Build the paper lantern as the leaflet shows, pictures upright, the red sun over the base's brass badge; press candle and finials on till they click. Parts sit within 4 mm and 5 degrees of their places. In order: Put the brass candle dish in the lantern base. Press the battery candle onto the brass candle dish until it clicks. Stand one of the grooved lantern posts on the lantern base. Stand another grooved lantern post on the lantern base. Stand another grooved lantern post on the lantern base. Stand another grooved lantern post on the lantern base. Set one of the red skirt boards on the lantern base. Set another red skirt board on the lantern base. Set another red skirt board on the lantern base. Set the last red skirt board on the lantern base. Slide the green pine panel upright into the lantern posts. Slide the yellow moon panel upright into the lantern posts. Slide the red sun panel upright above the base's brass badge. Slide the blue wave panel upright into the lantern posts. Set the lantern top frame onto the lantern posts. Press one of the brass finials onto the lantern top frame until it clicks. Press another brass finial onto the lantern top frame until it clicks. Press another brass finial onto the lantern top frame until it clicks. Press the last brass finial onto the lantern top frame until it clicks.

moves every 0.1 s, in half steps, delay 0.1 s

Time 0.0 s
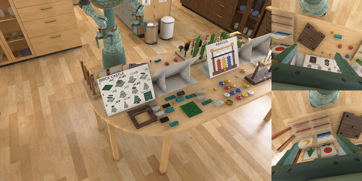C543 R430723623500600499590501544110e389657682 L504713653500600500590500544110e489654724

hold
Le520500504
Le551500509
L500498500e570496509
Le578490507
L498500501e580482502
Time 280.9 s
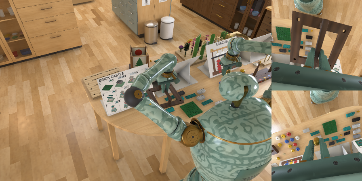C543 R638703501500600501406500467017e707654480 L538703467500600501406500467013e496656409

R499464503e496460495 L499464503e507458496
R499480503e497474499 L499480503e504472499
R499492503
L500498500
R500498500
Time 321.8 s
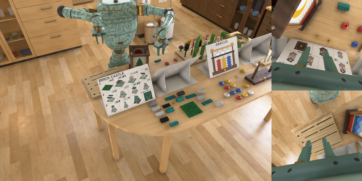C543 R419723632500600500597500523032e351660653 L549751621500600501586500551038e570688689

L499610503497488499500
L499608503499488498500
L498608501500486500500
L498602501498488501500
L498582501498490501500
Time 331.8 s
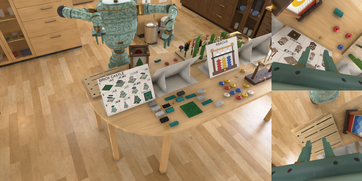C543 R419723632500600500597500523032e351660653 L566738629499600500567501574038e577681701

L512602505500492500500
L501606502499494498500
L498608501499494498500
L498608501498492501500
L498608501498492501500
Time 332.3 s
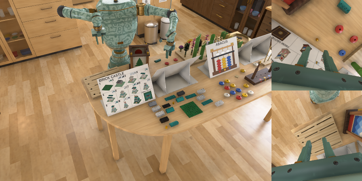C543 R419723632500600500597500523032e351660653 L568763630500600500563500578038e577694699

L497604499499492498500e486542483
L496598499499494498500e483540480
L496580499498496501500
L496556501498496501500
L498528501
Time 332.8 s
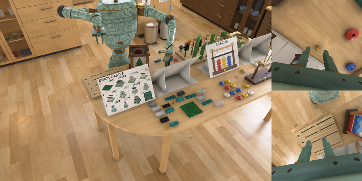C543 R419723632500600500597500523032e351660653 L568789630500600501558500581038e573705695

hold
L497500499
hold
hold
hold
L516504497
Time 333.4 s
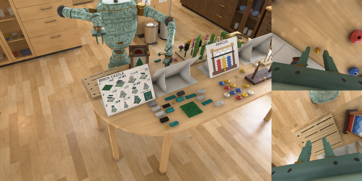C543 R419723632500600500597500523032e351660653 L568791630500600500557500582038e573706695

L527514493
L522526495
L508536499
L502536499
L500530500
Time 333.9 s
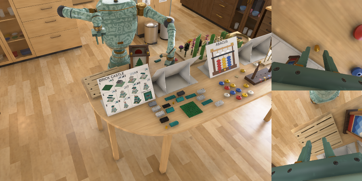C543 R419723632500600500597500523032e351660653 L572798629500600500558500582038e570711693

L500516500
hold
hold
L499498503500500500462
hold
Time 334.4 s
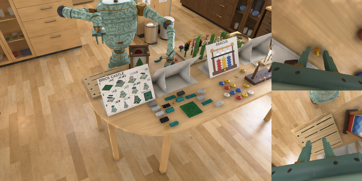C543 R419723632500600500597500523032e351660653 L572801629500600500557500582030e569712693

hold
L500498500
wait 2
L500468500
L501436502
L501410502
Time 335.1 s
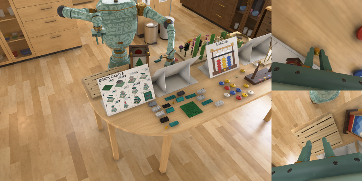C543 R419723632500600500597500523032e351660653 L572794629500600500558500582017e572708694

L501396502e523442518
L501392502e518440517
L501392502e514446519
L501392502500502500500e511450515
L501390502500504500500
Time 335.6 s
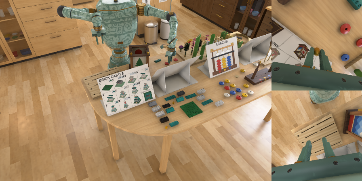C543 R419723632500600500597500523032e351660653 L572766629500600499558501581017e577694699

L501390502502504499500
L498390501502504499500
L498390501502506499500
L499392503503506501500
L489392504501506502500
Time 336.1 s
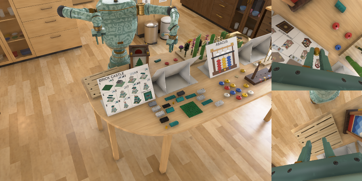C543 R419723632500600500597500523032e351660653 L572737629500600500562500579017e577682702

L471398507500506500500
L442424516502506499500
L415450523502506499500
L401476525500506500500
L397492526501506502500
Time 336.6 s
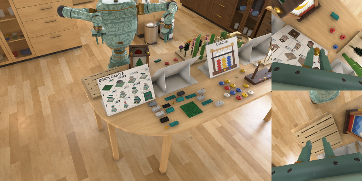C543 R419723632500600500597500523032e351660653 L555720633501600499566500575017e575672703

L395498527503506501500
L393500528503506501500
L391500528501504502500
L391500528501504502500
L393498528500506500500
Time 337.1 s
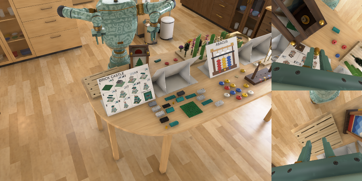C543 R419723632500600500597500523032e351660653 L527720641500600500569500572017e571666698

L393498528500506500500
L393500528501504502500
L393500528501504502500
L393500528501506502500
L395502527501506502500
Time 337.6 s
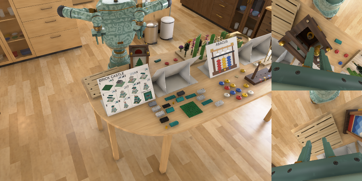C543 R419723632500600500597500523032e351660653 L499719648501600500573500568017e558659688

L405522526501506502500
L423542520499506503500
L452552513499506503500
L479546507
L494528502
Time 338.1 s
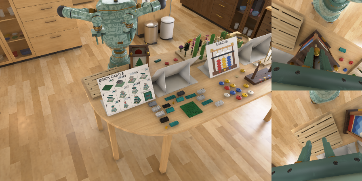C543 R419723632500600500597500523032e351660653 L482729652500600499576500565017e548661679

L499510503
hold
hold
hold
L501502497
L501506497501500502500
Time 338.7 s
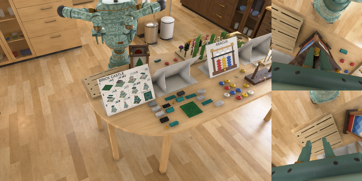C543 R419723632500600500597500523032e351660653 L482731652500600499576501565017e548662678

L501508497
L503508497
L503508497
L501508497
L501508497
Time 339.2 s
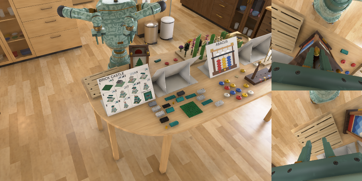C543 R419723632500600500597500523032e351660653 L482733651499600500576501565017e549664678

L501508497
L502508499
L501508502
L501510502
L498510501
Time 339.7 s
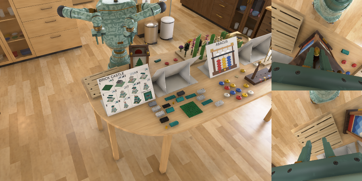C543 R419723632500600500597500523032e351660653 L483736650499600500576501565017e549666677

L498510501
L501510502
L501510502
L500510500
L500512500
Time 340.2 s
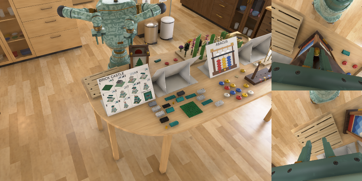C543 R419723632500600500597500523032e351660653 L483739650499600500576501565017e549667676

L501512502
L501514502
L501518502
L500498500500500500500
hold
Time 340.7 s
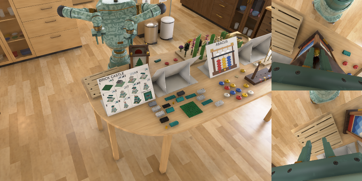C543 R419723632500600500597500523032e351660653 L483740650499600499576501565017e549668676

hold
hold
hold
hold
L501498502502500499515
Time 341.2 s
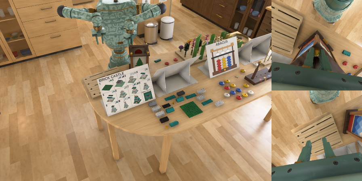C543 R419723632500600500597500523032e351660653 L483740650499600499576501565017e549668676

hold
hold
hold
hold
hold
L500480500498500501500
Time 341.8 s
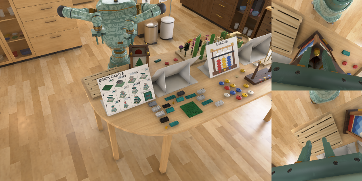C543 R419723632500600500597500523032e351660653 L483740650499600500576501565032e548668676

L503460501498502501500
L516446503498506501500
L534444508500512500500
L561458512502522499500
L583476516502530499500
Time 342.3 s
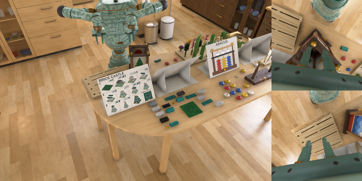C543 R419723632500600500597500523032e351660653 L490727652499600499582502557032e555662684

L593486516501532497500
L594486518499532498500
L590486518502532499500
L585488517501530497500
L567492514501524497500
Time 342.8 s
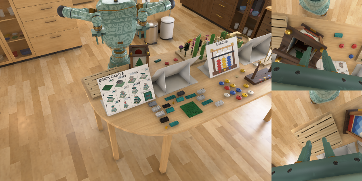C543 R419723632500600500597500523032e351660653 L516723656499600499596501529032e572668700

L547494510501516497500
L525496505501508497500
hold
hold
L500500500500500500500
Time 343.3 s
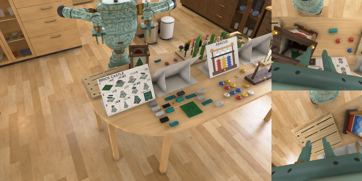C543 R419723632500600500597500523032e351660653 L521723657500600500597500524032e575669704

hold
hold
hold
hold
hold
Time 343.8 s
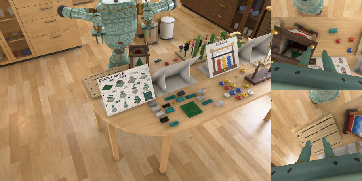C543 R419723632500600500597500523032e351660653 L521723657500600500597500524032e575669704

hold
hold
hold
hold
hold
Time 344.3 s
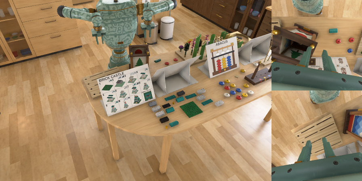C543 R419723632500600500597500523032e351660653 L521723657500600500597500524032e575669704

done
